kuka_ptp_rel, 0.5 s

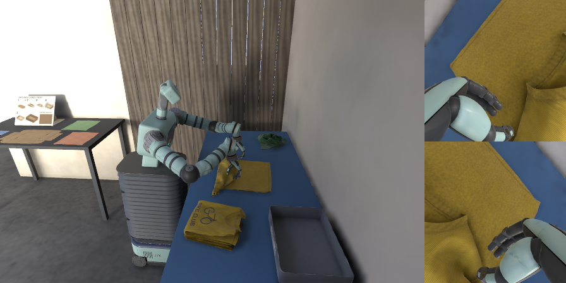R joints 69 56 -44 102 108 -120 100, 530 -198 65, -42 4 -90, 90 -10 -43, 26, tips 13 20 104, 18 59 105, 3 59 105. L joints 79 27 -45 83 100 -128 98, 556 35 64, -42 5 -91, -90 9 42, 26, tips 13 -20 104, 17 -58 105, 4 -59 105. Torso joints 165. Base. Camera 550 -1417 848, -10 90 -42, 100 10 -2

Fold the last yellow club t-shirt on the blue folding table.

R: PTP_REL {A1 0.05, A2 -0.36, A3 -0.08, A4 -0.46, A5 -0.29, A6 0.09, A7 -0.21}
R: GRIP(26.0)
L: PTP_REL {A1 0.00, A2 -0.20, A3 -0.11, A4 -0.14, A5 -0.17, A6 0.13, A7 0.00}
L: GRIP(26.0)
